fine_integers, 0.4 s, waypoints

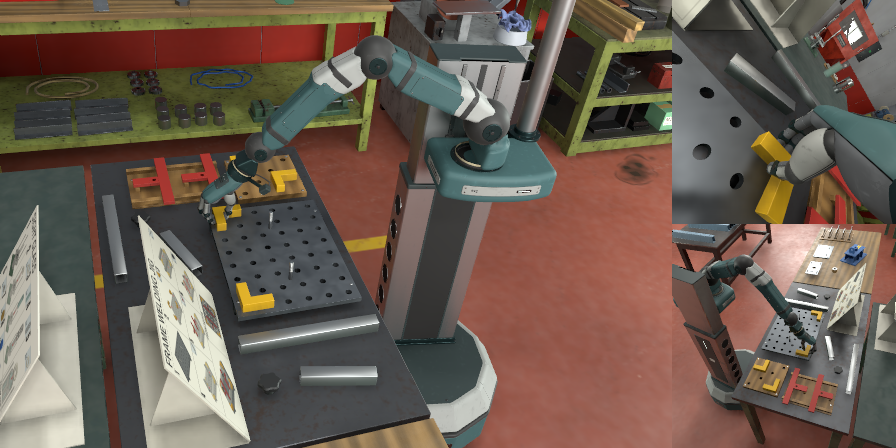R 41 -659 51, -16 3 -99, 18 -98 -6, 18, tips 15 30 125, 24 63 125, 7 63 126. Base. Camera 1516 -670 1196, -77 17 -61, 14 99 10
4136,-65914,5100,-30717,-2907,2481,1815,1515,2995,12461,2372,6317,12495,692,6304,12556,0,0,0

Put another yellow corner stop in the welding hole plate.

4001,-65912,4765,-30749,-2902,2482,555,1514,2929,12464,2369,6407,12538,686,6350,12548,11,0,3
